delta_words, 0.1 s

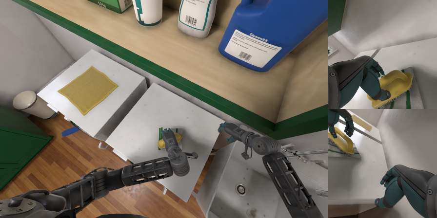R 345 719 154, 0 100 0, -51 0 86, 45, tips 15 17 124, 21 77 126, 4 77 125, -12 76 122. L 36 735 136, -5 99 15, 32 16 -93, 51, tips 15 -14 125, 21 -80 125, 4 -80 125, -13 -80 122. Base. Head 14 66. Camera 819, 0 91 41, 100 0 0

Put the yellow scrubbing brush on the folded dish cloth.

R right 0 close 1t500500500i500500500m500500500r500500500 L up 8 open 1t500500500i500499500m500500500r500500500 B500500500
